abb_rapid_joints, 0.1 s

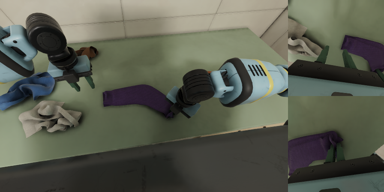R joints 102 49 -93 132 65 -80 134, 383 -165 815, 12 8 -99, -75 -64 -14, 7. L joints 111 41 -82 107 86 -94 72, 490 179 913, 0 -1 -100, 11 -99 1, 45. Torso joints 392. Base. Head -8 58. Camera 187 -10 1281, 52 -7 -85, -14 -99 0
T_ROB_R: MoveAbsJ [101.8,48.7,-93.5,131.7,65.5,-80.2,134.3], vmax, fine, tool0;
T_ROB_R: g_MoveTo 6.6;
T_ROB_L: MoveAbsJ [111.3,40.9,-82.0,107.0,86.4,-94.4,72.1], vmax, fine, tool0;
T_ROB_L: g_MoveTo 44.7;
Set_torso [392.2];
Set_base [0.0,0.0,0.0];
Set_head [-8.0,58.1];

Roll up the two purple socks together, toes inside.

T_ROB_R: MoveAbsJ [102.2,47.7,-93.5,130.8,66.7,-81.5,134.2], vmax, fine, tool0;
T_ROB_R: g_MoveTo 7.7;
T_ROB_L: MoveAbsJ [111.3,40.9,-82.0,106.9,86.4,-94.4,72.1], vmax, fine, tool0;
Set_base [0.0,-0.1,0.0];
Set_head [-7.9,58.0];
